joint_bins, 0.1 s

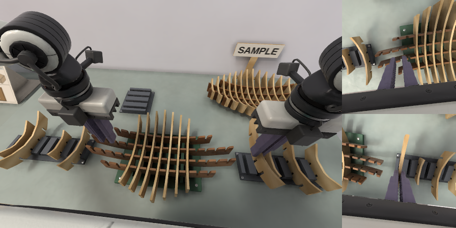R joints 105 58 -97 133 -80 89 -105, 325 -208 115, 0 0 -100, 0 -100 0, 5. L joints 117 55 -109 133 -76 82 74, 325 203 120, 0 -1 -100, 0 -100 1, 17. Torso joints 366. Base. Camera 145 7 469, 62 6 -78, 9 -100 0

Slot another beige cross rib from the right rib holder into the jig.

132 118 128 126 133 126 135 0 130 146 125 128 125 134 112 34 129 128 128 128
